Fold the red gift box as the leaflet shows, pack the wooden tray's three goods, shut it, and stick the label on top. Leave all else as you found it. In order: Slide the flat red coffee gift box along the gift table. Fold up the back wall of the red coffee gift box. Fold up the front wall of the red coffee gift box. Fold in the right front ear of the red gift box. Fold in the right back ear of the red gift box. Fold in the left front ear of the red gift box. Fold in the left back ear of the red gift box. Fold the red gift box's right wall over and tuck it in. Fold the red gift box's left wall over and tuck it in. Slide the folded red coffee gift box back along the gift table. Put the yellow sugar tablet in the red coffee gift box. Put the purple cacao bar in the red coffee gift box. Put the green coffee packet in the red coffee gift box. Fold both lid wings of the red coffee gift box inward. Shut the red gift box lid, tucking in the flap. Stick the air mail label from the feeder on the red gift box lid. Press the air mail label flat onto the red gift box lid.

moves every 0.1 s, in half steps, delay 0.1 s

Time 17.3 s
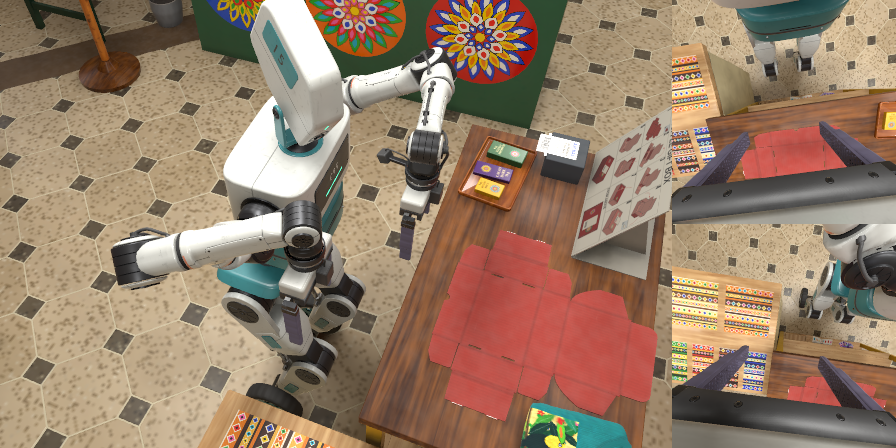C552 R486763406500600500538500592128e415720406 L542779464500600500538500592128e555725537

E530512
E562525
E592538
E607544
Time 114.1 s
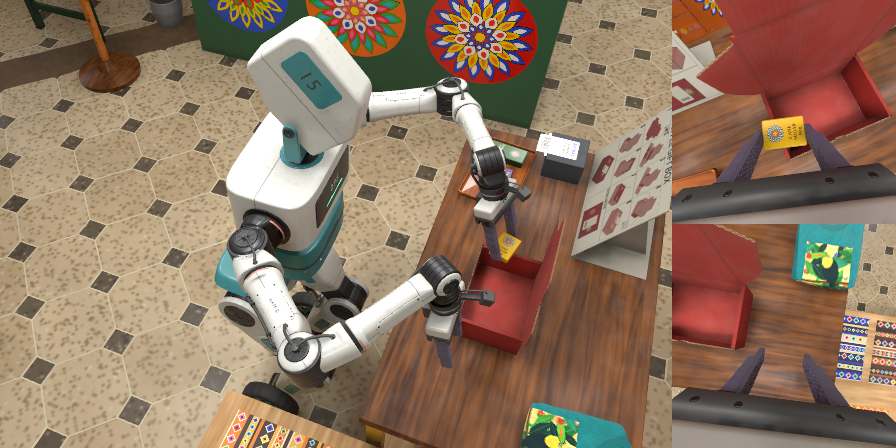C552 R561815410519598493462500407070e483768383 L603820480527594480440500420075e575771567

L487506401497482499500
L487506401499482498500
L488508403499482498500
L492518417497484499500
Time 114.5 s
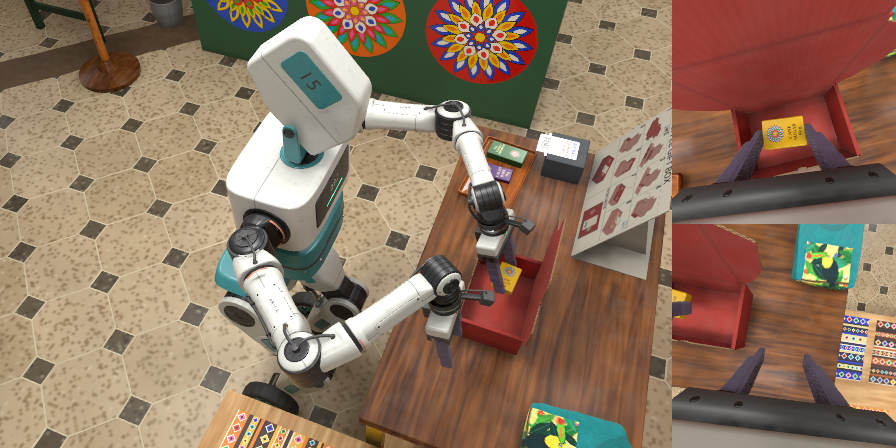C552 R561815410519598493462500407070e483768383 L600822458530594485453500412075e572770542

L497532436498488501500
L505552465
L510566487
L509566496
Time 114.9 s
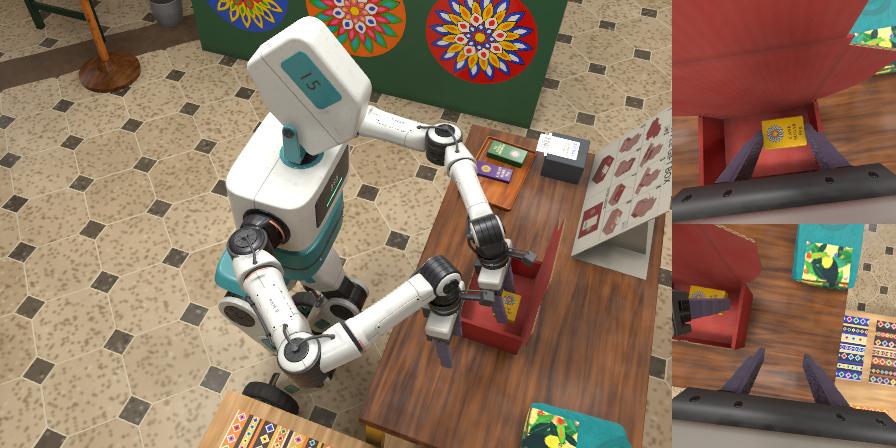C552 R560815410519598493462500407070e483768383 L599829444531594487462500408075e565773526

L508560499499500498500
L504548498
L500534500
L500518500
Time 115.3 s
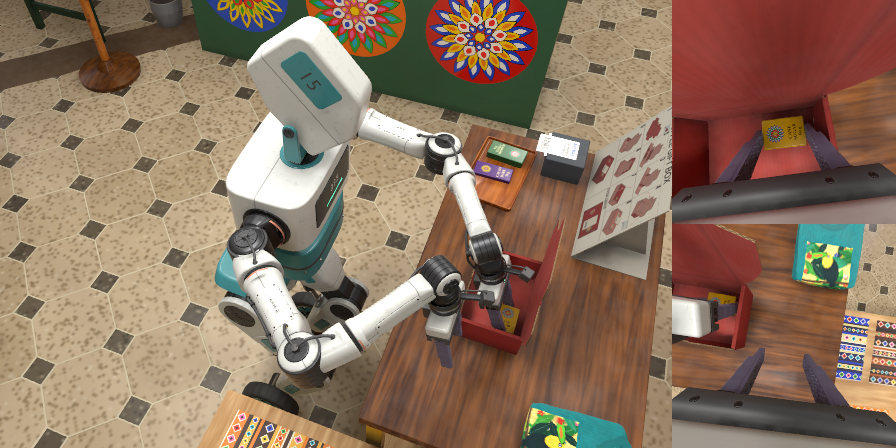C552 R561815410519598493462500407070e483768383 L601842443532594487462500408075e565779526

hold
hold
hold
L500498500500500500511
hold
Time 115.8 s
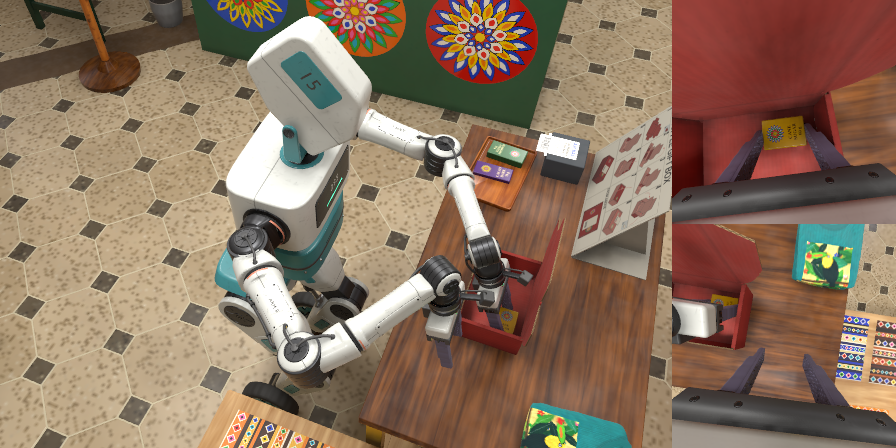C552 R561815410519598493462500407070e483768383 L601845443532594487462500408075e565781526

hold
hold
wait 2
L498482501
L496448502
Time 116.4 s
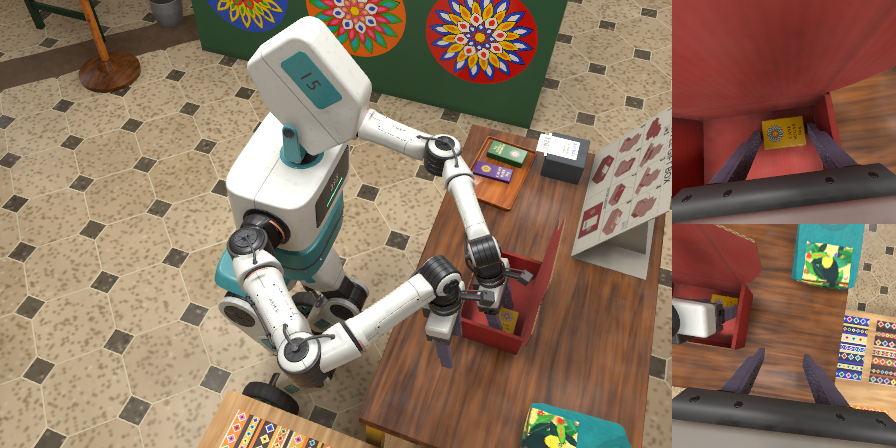C552 R561815410519598493462500407070e483768383 L601844443532594487462500408086e565781526

L493418505
L486404508
L487416525
L494446554
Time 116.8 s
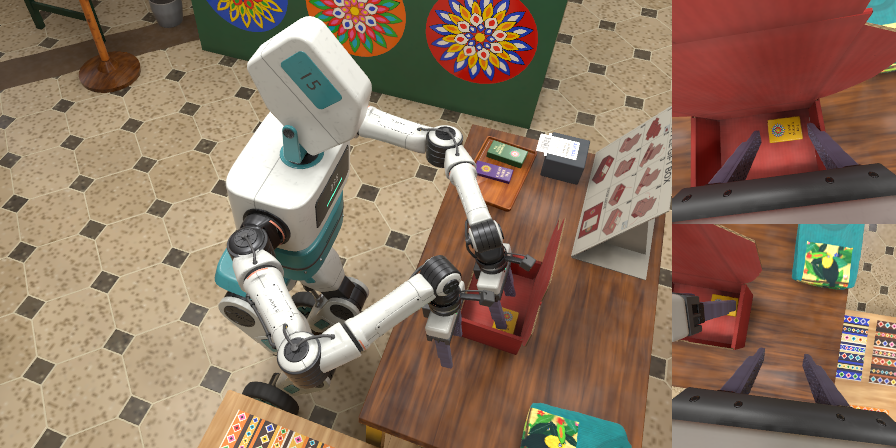C552 R561815410519598493462500407070e483768383 L599828444532594487462500408086e565772527

L505472580500500500497
L512488597
L514496602501500502500
L515498604
